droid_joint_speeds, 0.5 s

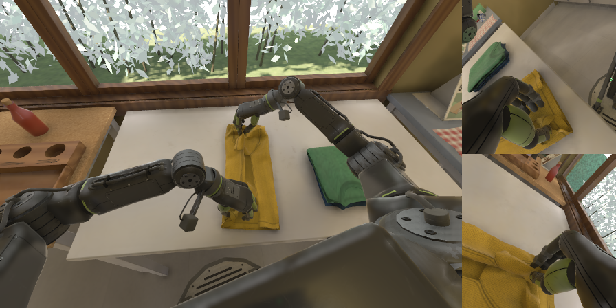R joints 43 45 -34 81 92 -69 -48, 537 -232 57, 4 19 -98, 45 87 19, 0, tips 14 38 124, 21 52 126, 3 51 125, -13 47 122, -28 49 109. L joints 64 14 -86 110 80 -62 -25, 261 -104 30, -1 0 -100, 43 90 0, 32, tips 15 -23 124, 21 -70 125, 4 -70 125, -13 -70 122, -27 -72 110. Torso joints 345. Base. Head -20 52. Camera 93 -27 547, 58 -21 -79, -34 -94 0

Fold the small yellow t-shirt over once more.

[0.04, -0.06, -0.05, -0.02, -0.06, -0.01, 0.01, 1.00, 0.000, 0.000, 0.000, 0.000, 0.000, 0.000, 0.000, 0.000, 0.000, 0.000, 0.000, 0.000, 0.000, 0.000, 0.000, -0.06, -0.05, 0.00, 0.01, -0.10, 0.08, 0.10, 0.67, 0.000, 0.000, 0.000, 0.000, 0.000, 0.000, 0.000, 0.000, 0.000, 0.000, 0.000, 0.000, 0.000, 0.000, 0.000, 0.000, 0.000, 0.000, 0.000, 0.00, 0.00]
